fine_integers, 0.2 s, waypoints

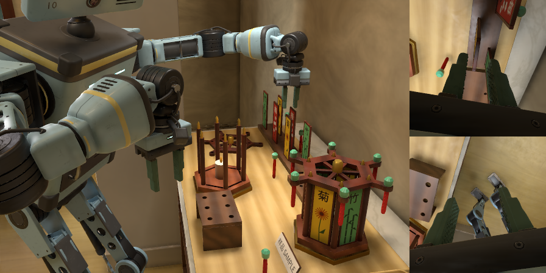R 411 -218 265, 0 0 -100, -48 -88 0, 52. L 573 431 231, -1 0 -100, 92 39 -1, 26. Base. Camera 744 -874 683, -32 86 -40, 94 34 -3
41069,-21805,26544,30398,-7733,-8,5187,57337,43137,23101,-17377,-26088,123,2590,0,0,0

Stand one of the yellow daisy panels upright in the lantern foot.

41056,-21803,26556,30394,-7736,-19,5187,57406,43254,21221,-16339,-26793,24,2590,8,0,1
